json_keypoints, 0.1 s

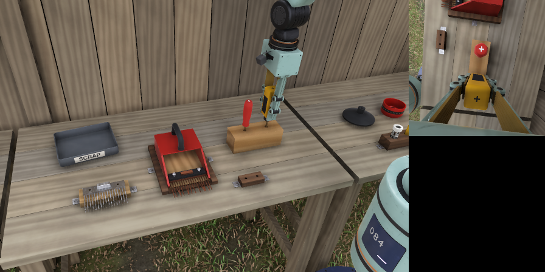R 251 -509 144, 4 0 -100, -1 -100 0, 41. Base. Camera 807 396 825, -26 -74 -61, -95 31 3
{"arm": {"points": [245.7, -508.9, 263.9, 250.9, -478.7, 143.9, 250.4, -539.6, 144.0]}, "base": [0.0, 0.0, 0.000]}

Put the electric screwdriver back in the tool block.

{"arm": {"points": [245.6, -508.7, 259.4, 251.0, -483.5, 139.4, 250.7, -534.7, 139.6]}, "base": [0.1, 0.0, 0.000]}
